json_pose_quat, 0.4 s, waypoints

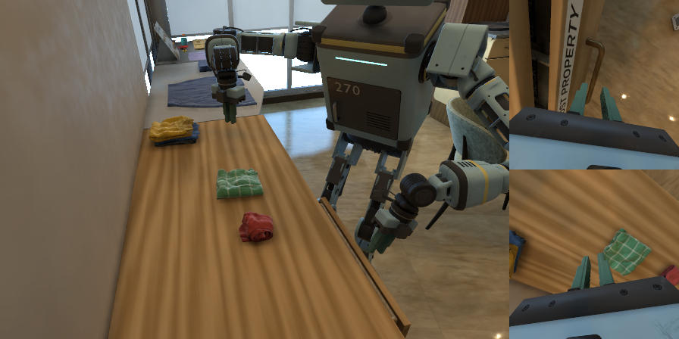R 427 -329 991, 0 0 -100, -8 100 0, 15. L 449 251 747, 33 -22 -92, -75 52 -40, 25. Base. Camera 1142 413 1445, -62 -56 -55, -65 76 -4
{"right": {"position": [0.427, -0.329, 0.991], "rotation": [0.002, 0.042, -0.999, 0.000], "gripper": 0.015}, "left": {"position": [0.449, 0.251, 0.747], "rotation": [0.096, -0.454, 0.868, -0.179], "gripper": 0.025}, "base": [0.000, 0.000, 0.000]}

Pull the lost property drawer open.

{"left": {"position": [0.456, 0.236, 0.726], "rotation": [0.088, -0.455, 0.870, -0.169]}}
